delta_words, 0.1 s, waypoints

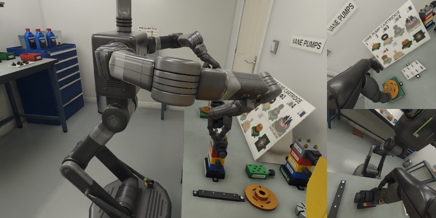R 199 361 579, 0 100 0, -84 0 54, 0, tips 14 38 124, 17 56 125, 7 45 62, -10 43 56, -22 42 51. L 265 283 1035, 0 100 0, -99 0 11, 72, tips 15 -3 125, 23 -90 126, 6 -91 126, -10 -40 66, -22 -39 59. Base. Camera 530, 2 41 91, 100 -4 0

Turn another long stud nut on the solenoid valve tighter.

R right 0 cw 3 open 1t512531485i504474487m500500500r500499500l500500500 L right 0 tipnear 1 open 1t500501500i500500500m500500500r500500499l500500500 B500500500
